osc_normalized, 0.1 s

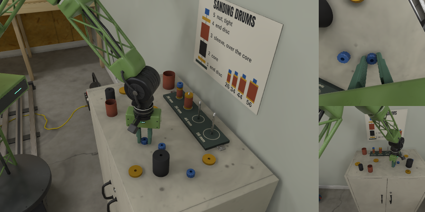R 887 -155 5, 0 0 -100, -100 -6 0, 25. Base. Camera 1049 -810 656, -13 80 -59, 98 17 1

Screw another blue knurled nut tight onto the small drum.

[0.000, 0.000, 0.034, 0.000, 0.002, 0.014, 0.71, 0.000, 0.000, 0.000]
